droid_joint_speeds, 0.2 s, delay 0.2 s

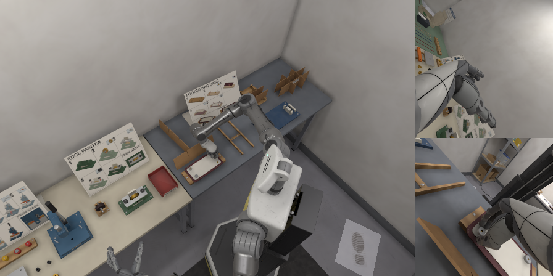R joints 52 63 -76 104 104 -87 -123, 452 -334 46, 0 0 -100, -99 16 0, 24, tips 15 30 134, 25 71 135, 6 71 135, -11 44 71. L joints -21 56 29 134 64 -18 103, 508 451 488, 57 -81 17, -82 -57 2, 104, tips 9 10 133, 25 -112 135, 7 -113 135, -11 -113 131. Torso joints 807. Base. Camera 146 596 1735, 19 -51 -84, -91 -41 4

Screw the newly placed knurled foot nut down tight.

[0.00, 0.00, 0.00, 0.00, 0.00, 0.00, 0.00, 0.85, 0.005, 0.020, 0.000, 0.000, -0.020, 0.000, 0.003, -0.020, 0.000, 0.000, 0.000, 0.000, 0.00, 0.00, 0.00, 0.00, 0.00, 0.00, 0.00, 0.00, 0.000, 0.000, 0.000, 0.000, 0.000, 0.000, 0.000, 0.000, 0.000, 0.000, 0.000, 0.000, 0.000, 0.000, 0.000, 0.00]
